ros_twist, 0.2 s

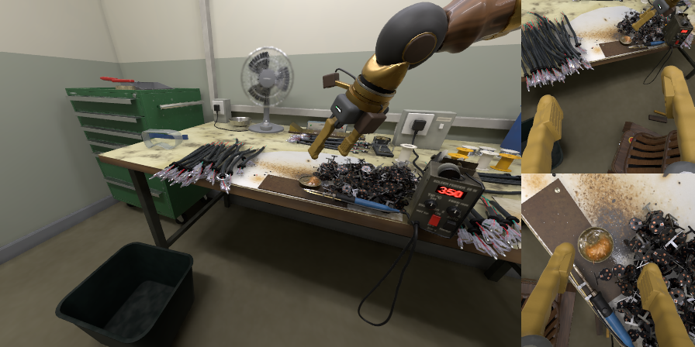R 461 -330 872, 48 -1 -88, -8 -100 -3, 66. L 430 143 1073, 28 -83 -49, -80 -48 35, 100. Camera 172 -36 1003, 82 -35 -45, -39 -92 1

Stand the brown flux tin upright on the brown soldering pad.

right_twist: {linear: {x: 0.052, y: 0.030, z: -0.067}, angular: {x: -0.02, y: 0.19, z: -0.28}}
right_gripper: {position: 0.066}
left_twist: {linear: {x: 0.000, y: 0.000, z: 0.000}, angular: {x: 0.00, y: 0.00, z: 0.00}}
left_gripper: {position: 0.100}
